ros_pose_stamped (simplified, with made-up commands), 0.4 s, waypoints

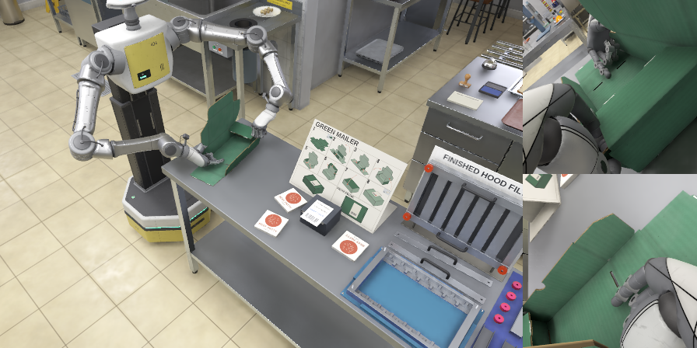R 583 -29 46, -8 98 -20, 76 -7 -65, 59, tips 10 -1 134, 16 102 136, 7 47 80, -11 44 72. L 663 178 44, 0 -4 -100, 2 100 -4, 0, tips 18 -39 123, 21 -53 119, 8 -48 67, -12 -47 60. Base. Camera 1723 -946 1245, -50 54 -68, 73 68 -1
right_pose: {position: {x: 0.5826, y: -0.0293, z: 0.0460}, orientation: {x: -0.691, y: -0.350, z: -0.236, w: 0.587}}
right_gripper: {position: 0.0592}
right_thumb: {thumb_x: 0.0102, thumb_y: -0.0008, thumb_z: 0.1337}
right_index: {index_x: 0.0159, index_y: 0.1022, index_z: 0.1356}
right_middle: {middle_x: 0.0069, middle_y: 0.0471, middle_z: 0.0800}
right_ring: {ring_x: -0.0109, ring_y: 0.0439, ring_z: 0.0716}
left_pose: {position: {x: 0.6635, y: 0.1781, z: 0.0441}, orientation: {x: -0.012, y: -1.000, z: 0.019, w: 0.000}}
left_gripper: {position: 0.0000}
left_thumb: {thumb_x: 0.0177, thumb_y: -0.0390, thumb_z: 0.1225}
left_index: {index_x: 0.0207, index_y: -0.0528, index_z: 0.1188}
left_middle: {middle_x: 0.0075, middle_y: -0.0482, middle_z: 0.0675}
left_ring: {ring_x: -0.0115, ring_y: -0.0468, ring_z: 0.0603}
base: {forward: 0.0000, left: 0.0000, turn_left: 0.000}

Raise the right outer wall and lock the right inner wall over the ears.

right_pose: {position: {x: 0.5839, y: -0.0281, z: 0.0263}, orientation: {x: -0.700, y: -0.330, z: -0.219, w: 0.594}}
right_gripper: {position: 0.0439}
right_thumb: {thumb_x: 0.0133, thumb_y: 0.0221, thumb_z: 0.1351}
right_index: {index_x: 0.0048, index_y: 0.1236, index_z: 0.1270}
right_middle: {middle_x: 0.0069, middle_y: 0.0471, middle_z: 0.0801}
right_ring: {ring_x: -0.0109, ring_y: 0.0459, ring_z: 0.0755}
left_pose: {position: {x: 0.6635, y: 0.1862, z: 0.0181}, orientation: {x: -0.029, y: -0.998, z: -0.061, w: -0.006}}
left_thumb: {thumb_x: 0.0217, thumb_y: -0.0682, thumb_z: 0.1076}
left_index: {index_x: 0.0239, index_y: -0.0360, index_z: 0.1093}
left_middle: {middle_x: 0.0068, middle_y: -0.0489, middle_z: 0.0677}
left_ring: {ring_x: -0.0116, ring_y: -0.0469, ring_z: 0.0604}
base: {forward: -0.0001, left: 0.0000, turn_left: 0.000}
